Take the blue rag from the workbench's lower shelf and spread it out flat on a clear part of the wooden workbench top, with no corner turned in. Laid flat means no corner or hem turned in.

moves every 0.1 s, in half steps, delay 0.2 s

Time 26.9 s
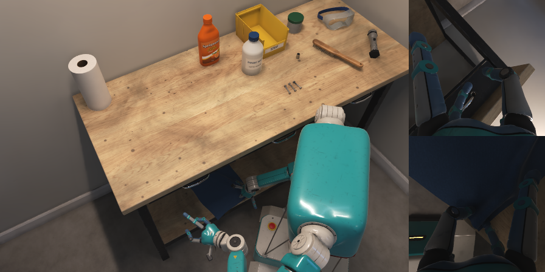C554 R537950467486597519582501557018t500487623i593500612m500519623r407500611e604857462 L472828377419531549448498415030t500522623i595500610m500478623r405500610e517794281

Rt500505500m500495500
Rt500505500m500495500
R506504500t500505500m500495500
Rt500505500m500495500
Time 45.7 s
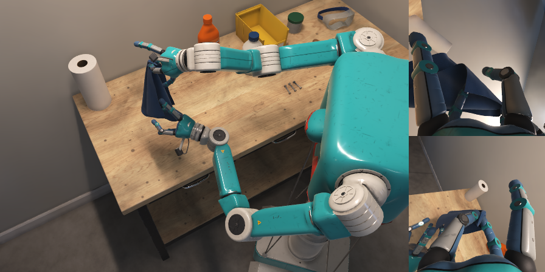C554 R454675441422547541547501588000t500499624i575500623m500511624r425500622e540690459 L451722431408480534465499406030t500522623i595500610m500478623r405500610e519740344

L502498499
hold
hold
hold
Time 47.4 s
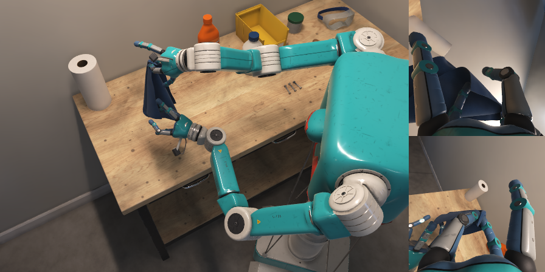C554 R454675441422547541547501588000t500499624i575500623m500511624r425500622e540690459 L449722431408480534465500406030t500522623i595500610m500478623r405500610e519739344

hold
Lt500495500m500505500
Lt500495500m500506500
Lt500495500m500506500
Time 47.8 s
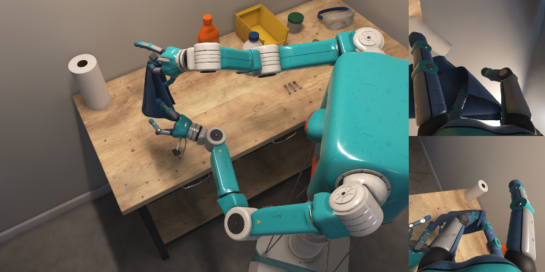C554 R454675441422547541547501588000t500499624i575500623m500511624r425500622e540690459 L449722431408480534465499406024t500519623i595500610m500481623r405500610e519739344

Lt500495500m500506500
Lt500495500m500506500
Lt500495500m500506500
Lt500495500m500506499
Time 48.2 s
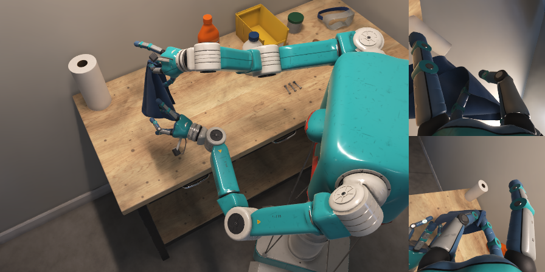C554 R454675441422547541547501588000t500499624i575500623m500511624r425500622e540690459 L449722431408480534465499406013t500513623i595500610m500487624r405500610e519739344

Lt500495500m500506499
Lt500495500m500506499
Lt500495500m500506502
Lt500494499m500507501
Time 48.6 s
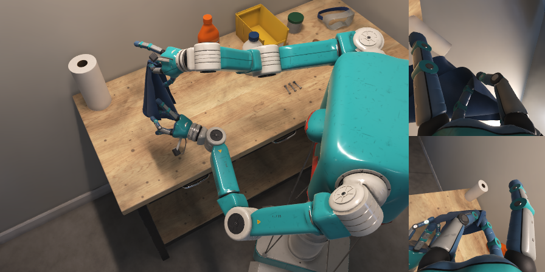C554 R454675441422547541547501588000t500499624i575500623m500511624r425500622e540690459 L449722431408480534465499406000t500507623i595500610m500493623r405500610e519739344

Lt500493499m500508500
Lt500489494i501500499m500518492r499500499
Lt500477483i499500501m500537474r501500501
Lt500467470i496500503m500550452r504500503
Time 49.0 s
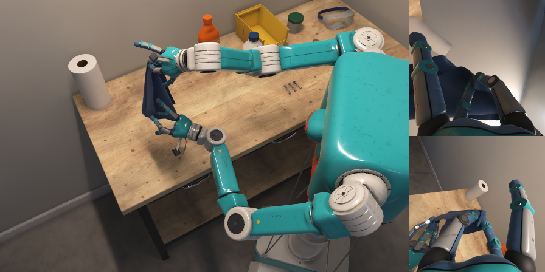C554 R454675441422547541547501588000t500499624i575500623m500511624r425500622e540690459 L449722431408480534465499406000t500506625i595500610m500494627r405500610e519739344

Lt500465468i494500505m500550448r506500505
Lt500466470i494500505r506500505
Li495500504r505500504
Li495500503r505500503
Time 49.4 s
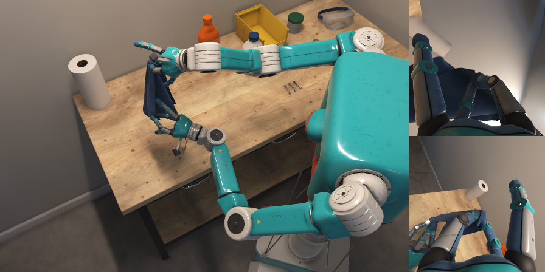C554 R454675441422547541547501588000t500499624i575500623m500511624r425500622e540690459 L449722431408480534465500406000t500506625i592500612m500497627r408500612e519739344

Li496500503r504500503
hold
Li496500502r504500502
Li499500501r501500501
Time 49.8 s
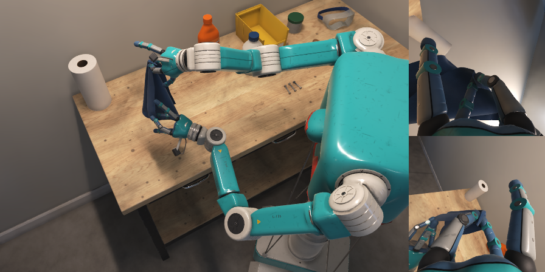C554 R454675441422547541547501588000t500499624i575500623m500511624r425500622e540690459 L449722431408480534465499406000t500505625i586500617m500497626r414500617e519739344

R491510509501494497500 L500500496494502494500
R472534529506482494500 L496506489484508484500i498500501r502500501
R459552543507474492500 L492510486478512476500i499500500r501500500
R456558544507472492500 L493508488477514474500
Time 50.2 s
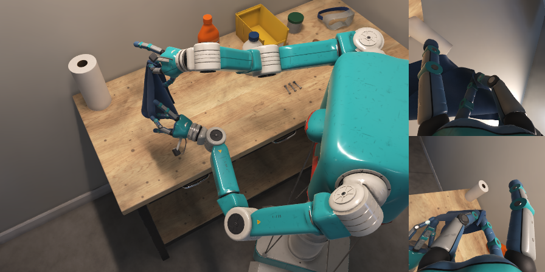C554 R453676442422548540546500589000t500499624i575500623m500511624r425500622e540691459 L449722431408483535465499406000t500505625i584500618m500497626r416500618e519739344

R460556540508472493500 L496504489475516475500i498500501r502500501
R464554533506470494500 L498502488474516473500i496500502r504500502
R467552532506470494500 L498500488474516473500
R469552531507472496500 L499496489477516474500
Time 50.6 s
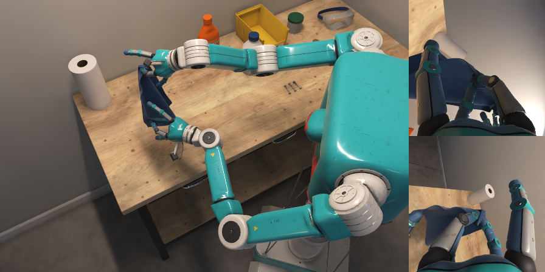C554 R444689451418551527527493596000t500498624i575500623m500511624r425500622e541699468 L447725428411507545454490412000t500505625i582500619m500497627r418500619e514733336

R472552529507472496500 L501494490477516474500i497500501r503500501
R473550526508472498500 L501492490476518472500e471428480
R475548525508472498500 L503490489476518472500i497500501r503500501
R477548524506472499500 L505486488477518474500
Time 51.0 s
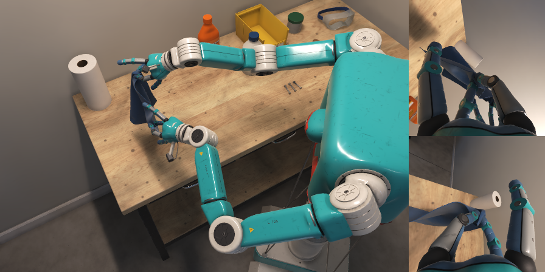C554 R436701457416553511505487599000t500498624i575500623m500511624r425500622e542704475 L447726426421532551442485420000t500505624i578500621m500497627r422500621e507721330

R480548522506472499500 L508482489477520474500
R483548518506474499500 L510478490479520475500
R486542512507478501500 L511478492483518477500
R490534507505482502500 L510480493485516481500
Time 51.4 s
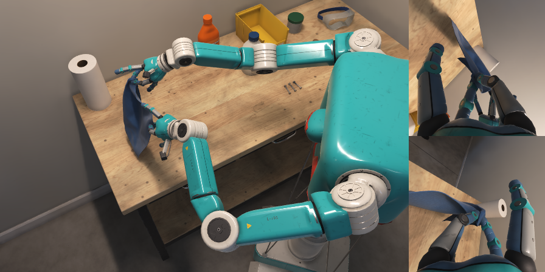C554 R431713462416554496484482597000t500498624i575500623m500511624r425500622e543706479 L448724424437556553429484432000t500505625i576500622m500497627r424500622e502706327

R496522505504488503500 L509482495491510487500
hold
L504496498499502498500
hold
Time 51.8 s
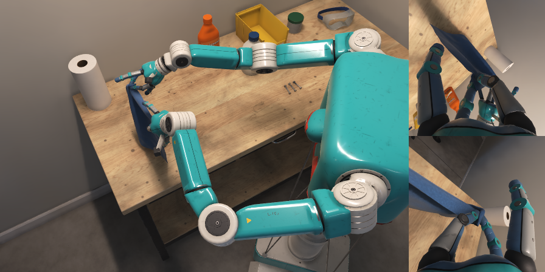C554 R428721463417554486471478593000t500498624i575500623m500510624r425500622e543706479 L450721422451569553420488442000t500505624i575500622m500497627r425500622e501698328

hold
hold
hold
L504498500
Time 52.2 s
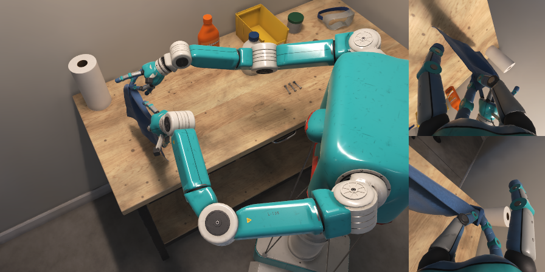C554 R428721463417553486471478593000t500498624i575500623m500510624r425500622e543706479 L450721422452570553419488443000t500505624i575500622m500497627r425500622e501698328

hold
hold
hold
hold
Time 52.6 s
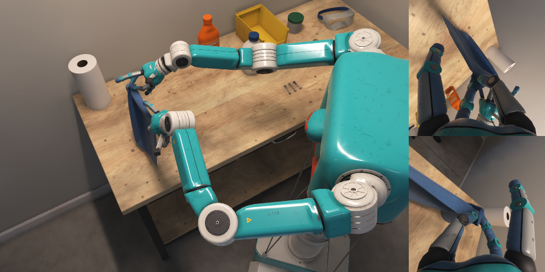C554 R428721464417553486471478593000t500498624i575500623m500510624r425500622e543706479 L450721422452570553419488443000t500505625i575500622m500497627r425500622e501698328

hold
hold
hold
hold
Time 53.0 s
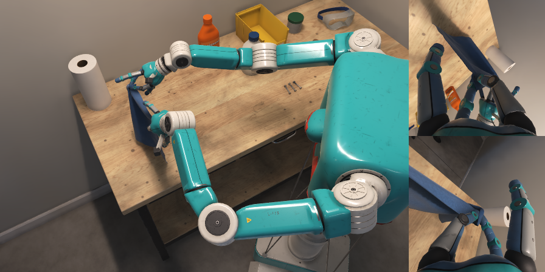C554 R428721464417553486471478593000t500498624i575500623m500510624r425500622e543706479 L450721422452570553419488443000t500505625i575500622m500497627r425500622e501698328

hold
hold
hold
L502496499
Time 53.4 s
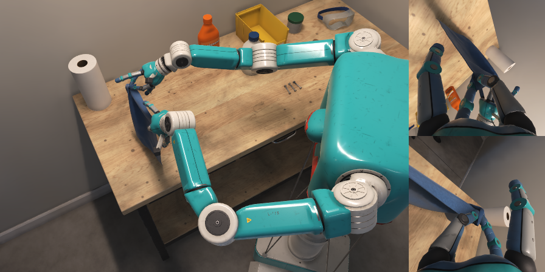C554 R428721464417553486471478593000t500498624i575500623m500510624r425500622e543706479 L450721422452570553419488443000t500505625i575500622m500497627r425500622e501698328

hold
hold
hold
hold
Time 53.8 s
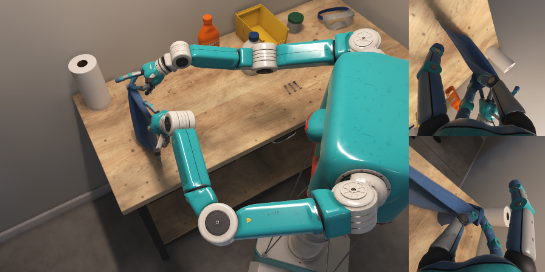C554 R428721464417553486471478593000t500498624i575500623m500510624r425500622e543706479 L450721422452570553419488443000t500505625i575500622m500497627r425500622e501698328

hold
hold
hold
hold
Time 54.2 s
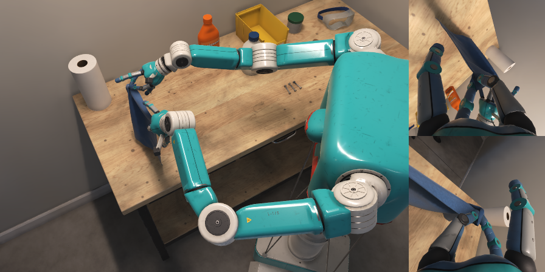C554 R428721464417553486471478593000t500498624i575500623m500510624r425500622e543706479 L450721422452570553419488443000t500505625i575500622m500497627r425500622e501698328

hold
hold
hold
hold
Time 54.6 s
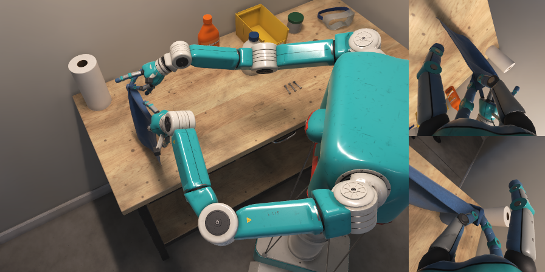C554 R428721464417553486471478593000t500498624i575500623m500510624r425500622e543706479 L450721422452570553419488443000t500505625i575500622m500497627r425500622e501698328

hold
hold
hold
hold
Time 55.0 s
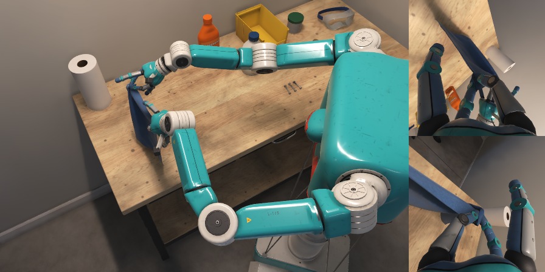C554 R428721464417553486471478593000t500498624i575500623m500510624r425500622e543706479 L450721422452570553419488443000t500505625i575500622m500497627r425500622e501698328

hold
hold
hold
hold
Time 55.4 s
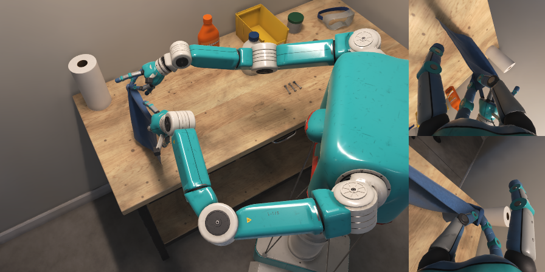C554 R428721464417553486471478593000t500498624i575500623m500510624r425500622e543706479 L450721422452570553419488443000t500505625i575500622m500497627r425500622e501698328

hold
hold
hold
hold
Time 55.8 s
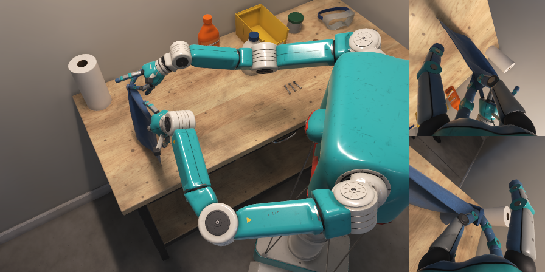C554 R428721464417553486471478593000t500498624i575500623m500510624r425500622e543706479 L450721422452570553419488443000t500505625i575500622m500497627r425500622e501698328

hold
hold
hold
hold
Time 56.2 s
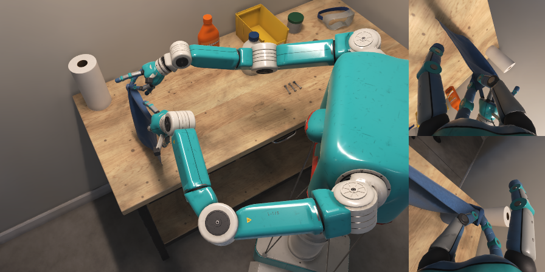C554 R428721464417553486471478593000t500498624i575500623m500510624r425500622e543706479 L450721422452570553419488443000t500505625i575500622m500497627r425500622e501698328

hold
hold
hold
hold
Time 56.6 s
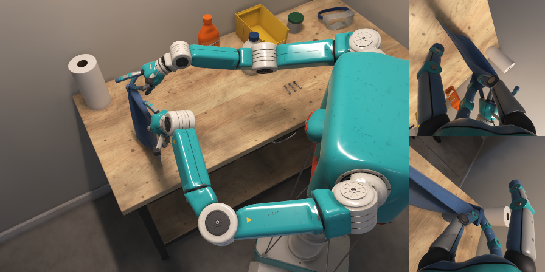C554 R428721464417553486471478593000t500498624i575500623m500510624r425500622e543706479 L450721422452570553419488443000t500505625i575500622m500497627r425500622e501698328

hold
hold
hold
hold
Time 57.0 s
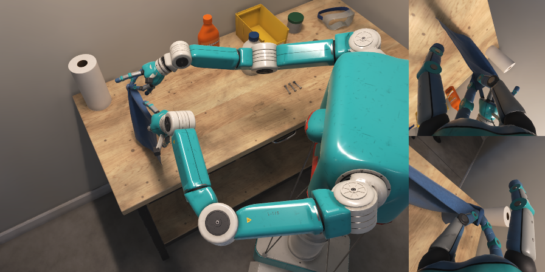C554 R428721464417553486471478593000t500498624i575500623m500510624r425500622e543706479 L450721422452570553419488443000t500505625i575500622m500497627r425500622e501698328

hold
hold
hold
hold
hold
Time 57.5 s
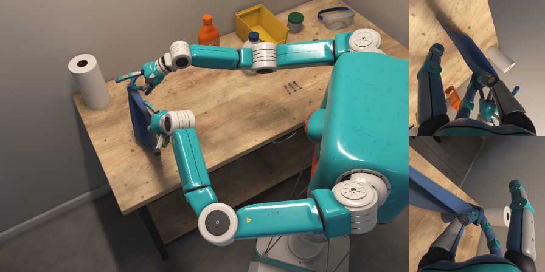C554 R428721464417553486471478593000t500498624i575500623m500510624r425500622e543706479 L450721422452570553419488443000t500505625i575500622m500497627r425500622e501698328

hold
hold
hold
hold
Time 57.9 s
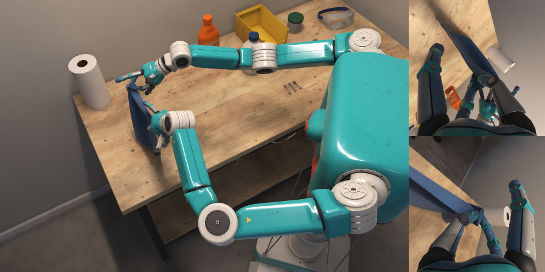C554 R428721464417553486471478593000t500498624i575500623m500510624r425500622e543706479 L450721422452570553419488443000t500505625i575500622m500497627r425500622e501698328

hold
hold
hold
hold
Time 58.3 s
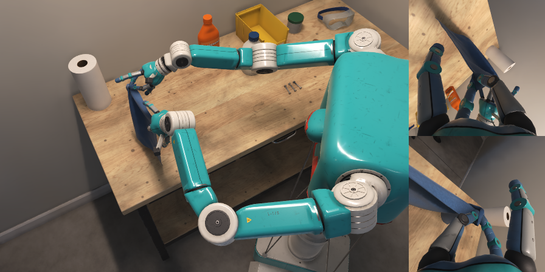C554 R428721464417553486471478593000t500498624i575500623m500510624r425500622e543706479 L450721422452570553419488443000t500505625i575500622m500497627r425500622e501698328

hold
R535508518502498487500e511518533 L536508517490508503500
R569520535504496473500 L569520535481518503500
R584528545504494470500t500520486m500472481 L582526546477522503500
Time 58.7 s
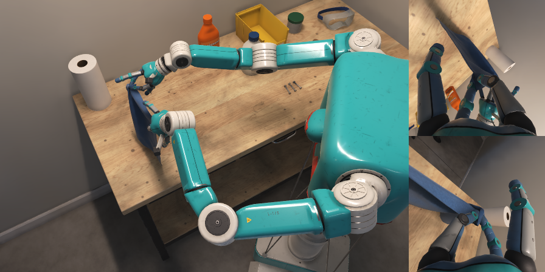C554 R429721464417554486470478593000t500498624i575500623m500510624r425500622e543706479 L451721423452570553419488443000t500505625i575500622m500497627r425500622e501698328

R580530543503496471500t500523483m500469476 L583530544477522503500
R576534539504496473500t500526480m500465472 L577534538479520503500
R576538539505496472500t500528477m500462467 L578542539478522501500
R575542541505498472500t500531473m500460462 L575542541479522503500
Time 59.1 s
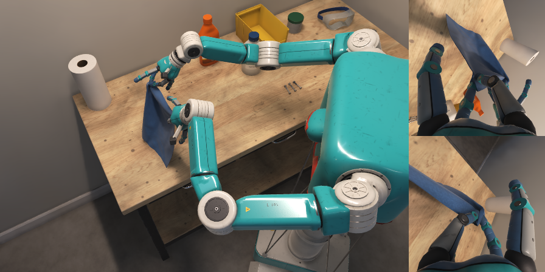C554 R446728473431571486463482591000t500498624i575500623m500510624r425500622e548714491 L468728432459578547411477460000t500504624i575500622m500497627r425500622e501697335

R574546540506500474500t500533470m500458457 L574546540480520504500
R569550535506498474500 L569550535480520504500
R567554534505498472500 L567552534477520503500
R563556536504498473500 L567556534477520503500
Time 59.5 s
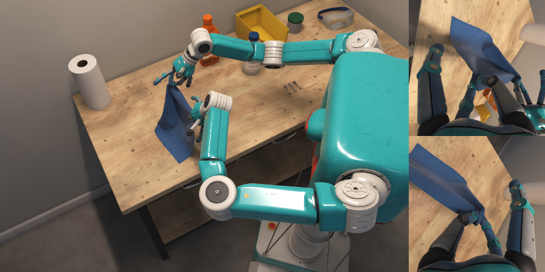C554 R462739482446584489459486590000t500499624i575500623m500510624r425500622e555721500 L484739440464584541407470478000t500505624i575500622m500497627r425500622e502699346

R560560536504500473500t500529476m500462467r501500501 L564558534480520504500
R558562532506500474500t500523482i499500500m500469476r503500501 L560562531481520506500
R556564528506498474500t500518488m500475484e525516521 L557564530481520506500
R552568529505498475500r501500500 L556568528480520504500
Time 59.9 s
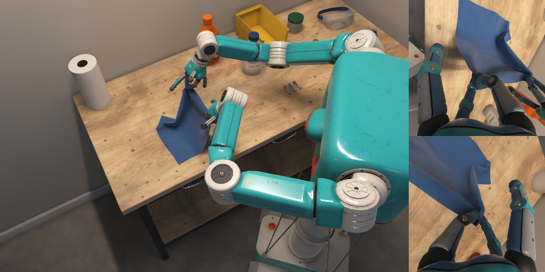C554 R475752490464593492456491589000t500498624i575500623m500510624r425500622e561726505 L498752448467589532406466498000t500505624i575500622m500497627r425500622e505702358

R550572530505500475500 L553570526480520504500
R545572524505500477500i501500500r498500499 L547572524482520505500
R540570519506500478500 L541570521483518507500
R534566516506500481500i501500499 L536562517485516506500
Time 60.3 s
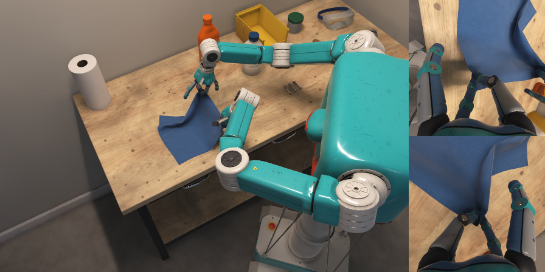C554 R487768496483598495454496589000t500498624i574500623m500510624r427500623e566730508 L509768454467592523409463518000t500505624i575500622m500497627r425500622e512707371

R528558514503500485500r499500500 L530556513487514505500
R520548512502500487500 L522546511489510506500
R515538508504500491500 L518536508493508504500
R509520504 L511520503496506502500
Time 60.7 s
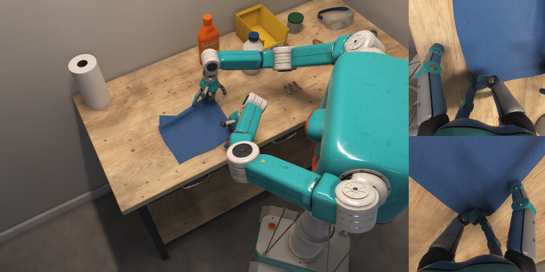C554 R494783500496600498454500589000t500498624i574500622m500510624r425500622e568734507 L516782458466593516413462532000t500505624i575500622m500497627r425500622e520713380

hold
R503500501499500498500t500520486m500472481
Rt500523483m500469476
Rt500526480m500465472
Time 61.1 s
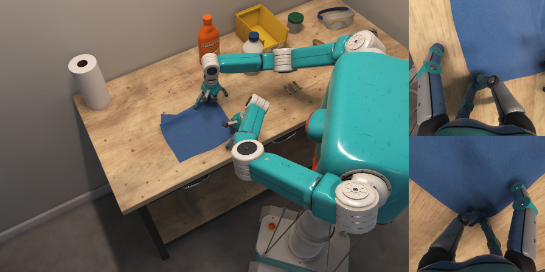C554 R495786501499600500453499589000t500498624i575500622m500511624r425500622e568735506 L517785459465592515415461536000t500505624i575500622m500497627r425500622e523715383

Rt500528477m500462467
Rt500530475m500461464
R501500502t500523481i504500499m500467472r496500498 L504504498t500472476i503500499m500542460r497500499
R498500505t500502494i512500494m500488490r488500494 L505502497t500492491i512500494m500523481r488500494
R498500508t500479499i518500489m500512498r485500491 L507502496t500512499i515500491m500497494r485500491
R498498508t500477500i513500492m500519500 L507500496t500517500i517500488m500482497r483500488
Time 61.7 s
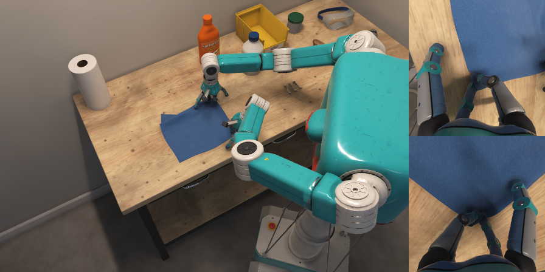C554 R495786501500600500453500588000t500498624i577500621m500510624r424500621e568734506 L517785459465592515415462536000t500505624i577500621m500497626r423500621e523715383

R497496506t500472500i511500492m500524502r490500493 L505496497t500517499i510500492m500476496r490500492
R498496505t500485500i507500495m500515502r491500493 L504494498t500511500i508500494m500478500r492500494
R498496505m500506500 L504494498t500503500m500488501
R497496506t500500501 L506494499t500499500m500492502
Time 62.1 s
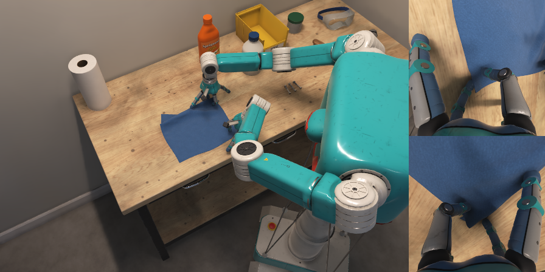C554 R494787503500600500454500589040t500473623i593500611m500526623r408500612e567734506 L518786458465593515415462536024t500522623i593500611m500485621r407500611e523715383

R497496506t500502500m500499500 L506494499t500498500m500494503
R498496505i501500499 L505496497
R498496505t500501500 L505496497m500495503
R498498505 L505496497
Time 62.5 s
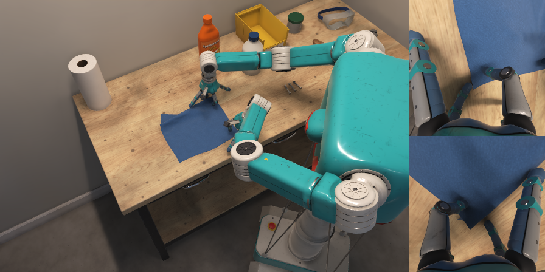C554 R494787504500600499453500589045t500471623i595500610m500529623r405500609e566733506 L519785458465593515415462536031t500522623i597500608m500478622r403500608e523715382

R498498505 L505496497
R498496505 L505496497m500496502
R500496504 Lm500497502
hold
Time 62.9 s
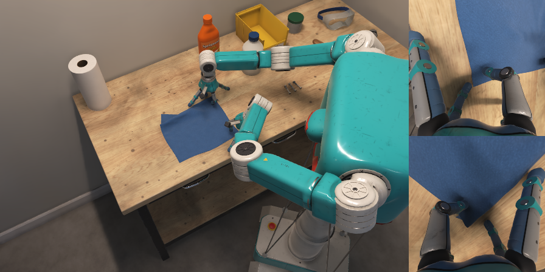C554 R493787505500600499453500588044t500471623i595500610m500529623r405500609e566732506 L520784457465593515415462536032t500522623i597500608m500477623r403500608e522714382

hold
Lm500498501
hold
R500482500 L501482497
R502460499501500502500 L500458496501500502500
R502448499500500504500 L497444490504500503500m500501499
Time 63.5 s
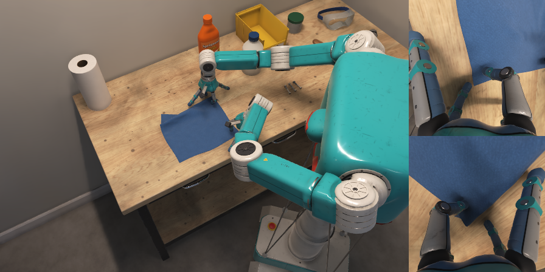C554 R493787506500600500453500589044t500471623i595500610m500528623r405500609e565732506 L520784457465593515415462536032t500522623i597500608m500477624r403500608e522714382

R502450499497500504500 L497442481506500503500m500502499
R502452499496500505500 L495440473509500504500m500503499
R502450499496500509500 L492438468510500506500
R504454500496500509500 L491438462513500507500
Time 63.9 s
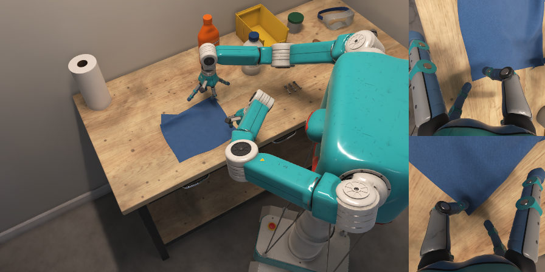C554 R493778506498600499454500589044t500471623i595500610m500528623r405500609e566730509 L519774455464592518415460535032t500522623i597500608m500477624r403500608e518709379

R504456500494500510500 L490436456515500506500
R503458501493500513500 L485436447515498508500
R502460499492500515500 L481436440517498511500
R504464500491500516500 L482434433522500511500
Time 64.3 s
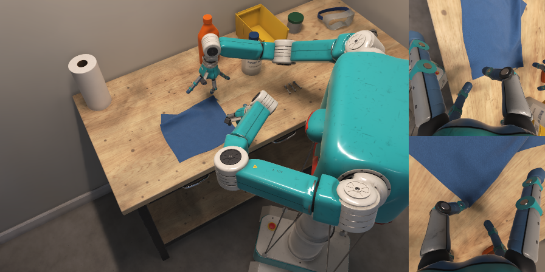C554 R493768506491599495454500589044t500471623i595500610m500528623r405500609e568729512 L517761447460588526417453531030t500522623i597500608m500478624r403500608e509703368

R504466500491500516500 L481434428523500513500
R502474499493500513500e517502514 L487454446516500509500
L496480480
hold
